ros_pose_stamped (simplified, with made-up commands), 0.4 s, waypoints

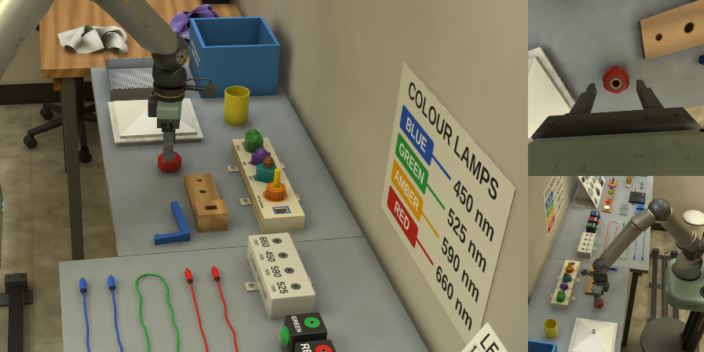R 490 269 58, 0 0 -100, -20 -98 0, 68. Base. Camera 257 -1393 1002, 22 83 -52, 97 -22 6
pose: {position: {x: 0.4901, y: 0.2689, z: 0.0578}, orientation: {x: -0.995, y: 0.098, z: -0.002, w: 0.001}}
gripper: {position: 0.0680}
base: {forward: 0.0000, left: 0.0000, turn_left: 0.000}

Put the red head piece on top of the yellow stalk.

pose: {position: {x: 0.4902, y: 0.2684, z: 0.0219}, orientation: {x: -0.995, y: 0.098, z: -0.002, w: 0.001}}
base: {forward: 0.0000, left: -0.0001, turn_left: 0.000}
